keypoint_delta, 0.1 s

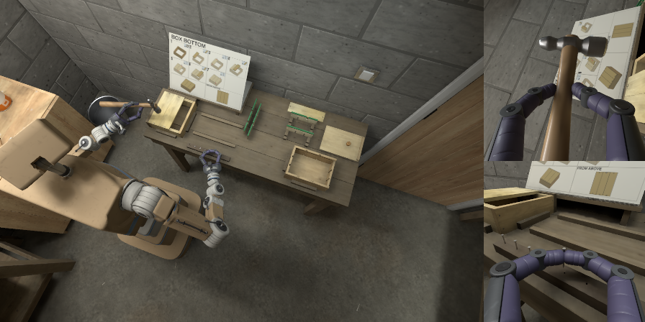R -181 1340 507, -17 15 97, 99 0 17, 0, tips 0 -7 129, 0 6 130. L -509 1165 665, 81 -25 53, 34 94 -8, 15, tips 0 16 145, 0 -16 146. Base. Camera 1385, -1 95 31, 100 1 0

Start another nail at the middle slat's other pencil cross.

R488470521501499500501499500t500503499i500496498 L500500500495484501505512499t500473487i500538475 B500500500
